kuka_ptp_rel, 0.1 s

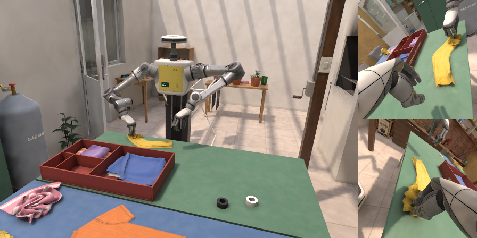R joints 28 50 -45 119 61 -61 -11, 529 -167 835, -1 -2 -100, 37 93 -2, 0, tips 17 40 135, 26 52 135, 9 54 137, -11 52 131. L joints 84 76 -111 124 46 -23 48, 579 229 953, 0 0 -100, -71 70 0, 31, tips 15 -27 134, 25 -74 135, 6 -75 135, -11 -75 131. Torso joints 758. Base. Camera 2098 689 1595, -90 -28 -34, -30 95 2

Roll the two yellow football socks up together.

R: PTP_REL {A1 1.89, A2 -0.48, A3 -0.94, A4 -0.15, A5 0.08, A6 -2.60, A7 1.34}
L: GRIP(31.4)
